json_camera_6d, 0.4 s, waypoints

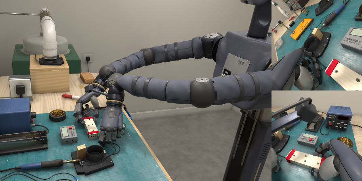R -186 120 978, 14 97 -18, -93 7 -37, 30, tips 15 24 124, 23 69 125, 6 69 125, -10 43 56, -22 42 51. L -107 190 894, -9 92 39, 6 -39 92, 0, tips 18 -38 107, 22 -52 108, 6 -44 67, -10 -41 59, -22 -40 54. Camera 533, 9 -92 -39
{"right": {"position": [-0.186, 0.120, 0.978], "rotation": [0.349, -0.215, -0.912, -0.926, 0.069, -0.371], "gripper": 0.030, "thumb": [0.015, 0.024, 0.124], "index": [0.023, 0.069, 0.125], "middle": [0.006, 0.069, 0.125], "ring": [-0.010, 0.043, 0.056], "little": [-0.022, 0.042, 0.051]}, "left": {"position": [-0.107, 0.190, 0.894], "rotation": [-0.995, -0.103, 0.018, 0.057, -0.389, 0.920], "gripper": 0.000, "thumb": [0.018, -0.038, 0.107], "index": [0.022, -0.052, 0.108], "middle": [0.006, -0.044, 0.067], "ring": [-0.010, -0.041, 0.059], "little": [-0.022, -0.040, 0.054]}}

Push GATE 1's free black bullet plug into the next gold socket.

{"right": {"position": [-0.186, 0.120, 0.979], "rotation": [0.349, -0.215, -0.912, -0.926, 0.069, -0.371], "gripper": 0.015, "thumb": [0.018, 0.057, 0.111], "index": [0.021, 0.051, 0.120], "middle": [0.006, 0.053, 0.118], "ring": [-0.011, 0.043, 0.056], "little": [-0.022, 0.042, 0.051]}, "left": {"position": [-0.107, 0.178, 0.887], "rotation": [-0.971, -0.146, 0.191, 0.235, -0.406, 0.883], "gripper": 0.000, "thumb": [0.019, -0.048, 0.101], "index": [0.021, -0.043, 0.103], "middle": [0.006, -0.044, 0.067], "ring": [-0.010, -0.041, 0.059], "little": [-0.021, -0.041, 0.054]}}
